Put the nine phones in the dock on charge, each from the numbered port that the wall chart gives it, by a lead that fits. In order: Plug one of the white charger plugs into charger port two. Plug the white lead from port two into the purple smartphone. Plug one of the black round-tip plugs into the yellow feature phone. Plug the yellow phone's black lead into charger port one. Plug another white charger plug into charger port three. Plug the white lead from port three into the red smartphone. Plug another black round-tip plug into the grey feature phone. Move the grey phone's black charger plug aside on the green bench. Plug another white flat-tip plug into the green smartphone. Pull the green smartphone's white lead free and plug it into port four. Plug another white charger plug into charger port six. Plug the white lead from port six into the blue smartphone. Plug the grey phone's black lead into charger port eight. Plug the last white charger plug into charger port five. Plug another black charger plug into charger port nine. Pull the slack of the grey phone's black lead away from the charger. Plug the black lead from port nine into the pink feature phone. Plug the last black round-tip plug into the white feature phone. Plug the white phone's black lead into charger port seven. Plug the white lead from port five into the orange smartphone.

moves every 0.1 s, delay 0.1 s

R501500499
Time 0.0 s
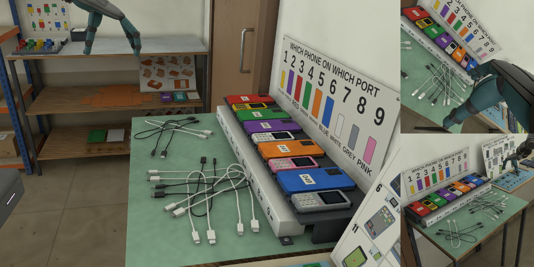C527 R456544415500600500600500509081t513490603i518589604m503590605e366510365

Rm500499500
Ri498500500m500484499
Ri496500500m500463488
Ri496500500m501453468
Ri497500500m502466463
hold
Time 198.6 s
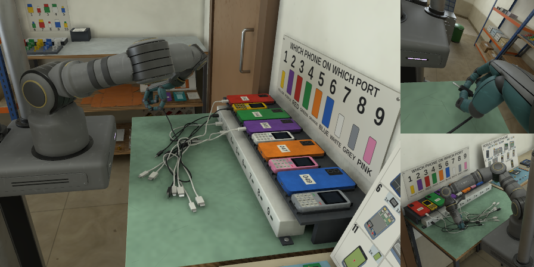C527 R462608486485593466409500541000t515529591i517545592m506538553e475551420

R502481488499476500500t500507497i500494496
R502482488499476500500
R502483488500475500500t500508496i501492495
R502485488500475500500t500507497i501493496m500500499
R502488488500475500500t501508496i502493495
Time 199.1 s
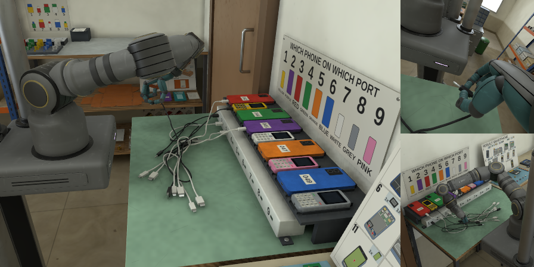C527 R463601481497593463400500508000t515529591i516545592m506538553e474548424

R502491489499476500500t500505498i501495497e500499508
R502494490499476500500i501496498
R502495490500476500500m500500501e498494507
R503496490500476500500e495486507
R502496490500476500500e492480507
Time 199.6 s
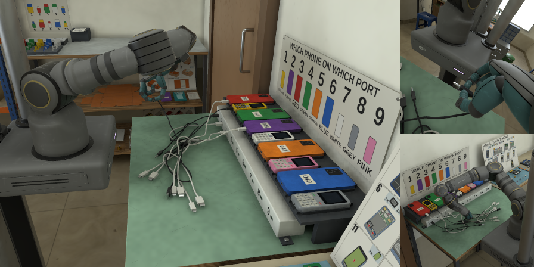C527 R465598477510593464404500474000t516529591i516546592m506538553e474546427

R503496490500476499500e491478507
R503496490500476499500e490478506
R503496490500476500500e488477504
R503496490500476500500e487477503
R503496490500476500500e486477502
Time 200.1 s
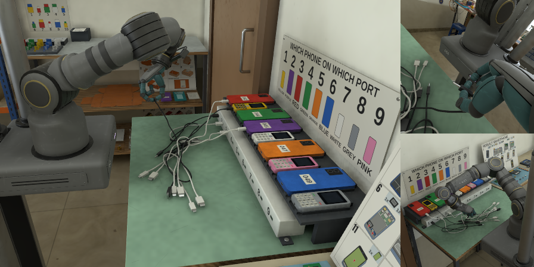C527 R466596474522593470418500443000t515529591i516546592m506538553e469537429

R502496490500475500500e485477501
R503496489500475500500e483476500
R503496489500476500500e482476498
R503496489500476500500e480476497
R503496490500476500500e478476496
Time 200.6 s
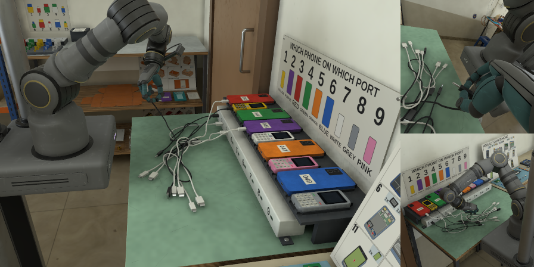C527 R468595470531593479443501418000t515529591i516546592m506538553e463527428

R503496490499476500500e476476495
R503497490499477500500e475476495
R503497491500480500500e475478495
R502498493500486500500e481484496
hold
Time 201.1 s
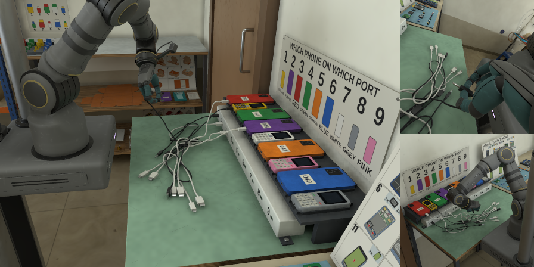C527 R469594466536593489471500404000t515529591i516546592m506538553e453518426

hold
hold
hold
R500505509500496500500
R499510517500491500500
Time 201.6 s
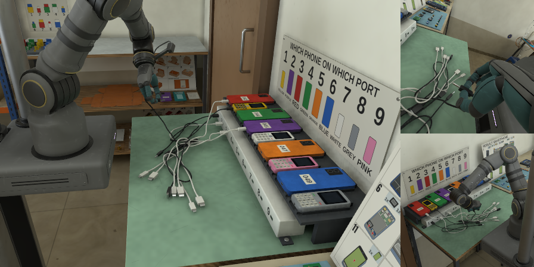C527 R469594466536593491476500403000t515529591i516546592m506538553e452518427

R499515525500487500500
R498517527500486500500
R498518529500486500500
R499518529501485500500
R501517529501484500500
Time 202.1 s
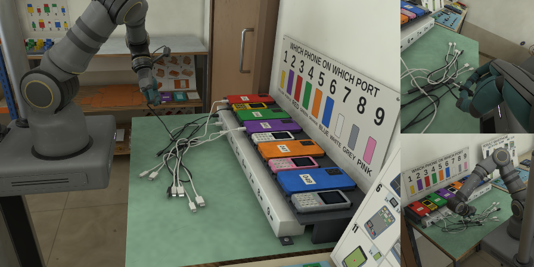C527 R468601478537593497495499400000t515529591i516546592m506538553e457522437

R503516529501483500500i500495497
R508514530500481500500t501506497i501494496
R513512531500478500500t501507497i501493496e508513516
R518509530501476500500t501508496i502492495e507512511
R522506529501476500500t501509496m500500499
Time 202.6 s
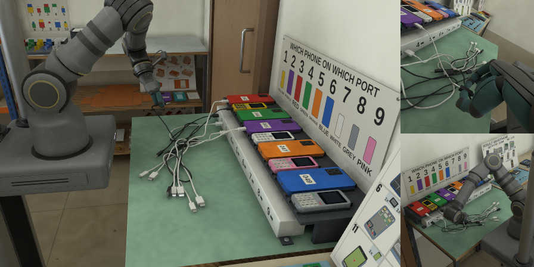C527 R472607491536593508522499402000t515529591i517546592m506538553e460527445

R526503527501476500500t501510495i501490493
R529501524501477500500
R532498518500481499500
R533495513500485499500
R534492507500489499500
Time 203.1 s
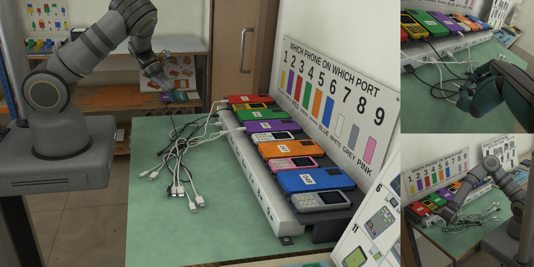C527 R483607501533593518549500413000t515530591i517546592m506538552e462529445

R534491504501492500500
R534490501501493500500
R531490500501495500500
R522493499
R512496499500498500500e503502496
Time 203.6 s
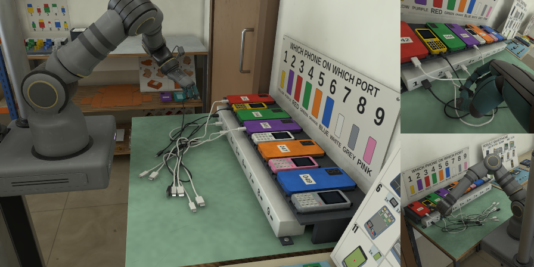C527 R495604502530593522557500418000t515530591i517546592m506538552e462528441

hold
hold
hold
hold
hold
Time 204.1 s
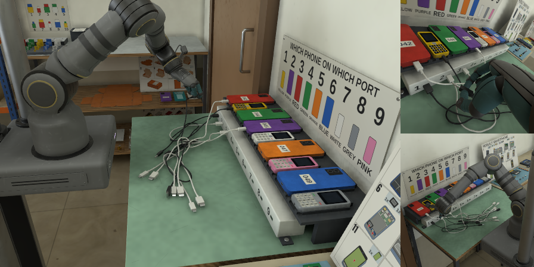C527 R497604502530593522558500419000t515530591i517546592m506538552e463529440

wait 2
R509496500500502500500
R517492500500503500500
R524489499500504500500
R526488498501505500500
R526487497501506499500
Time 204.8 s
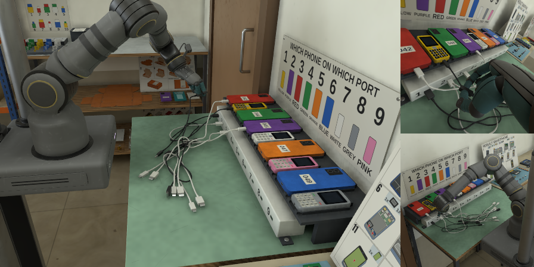C527 R501602502531593521556500417000t515530591i517546592m506538552e463529441

R525486496501506499500
R524484494500507499500
R522484491500509500500
R520483487500510500500
R518483485500511500500t502509495i501491494
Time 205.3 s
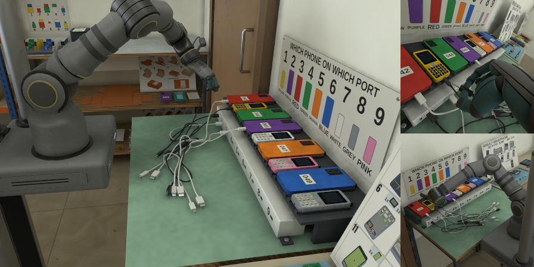C527 R512595500533593518547500412000t515530591i517546592m506538552e464530441

R516482483500511500500
R516481483500512500500
R515482482500512500500t502508496i501492495
R514483484500511500500t501505498i500495497
R510488488500508499500t501504498
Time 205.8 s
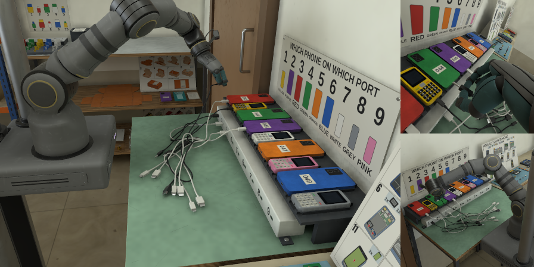C527 R518588493535593512532500405000t516529591i517545592m506538552e463529440

Rm500500501
Ri501496498
hold
R500499499
hold
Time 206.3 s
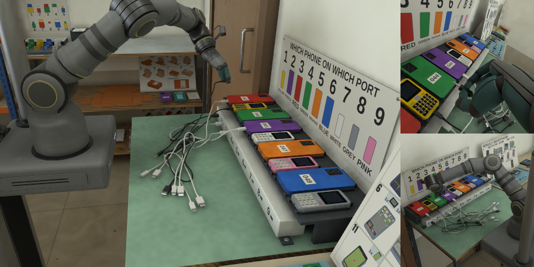C527 R520586491537592510527500404000t516529591i516546592m506538553e463529440

hold
hold
R500499498
hold
R500499498500500501500
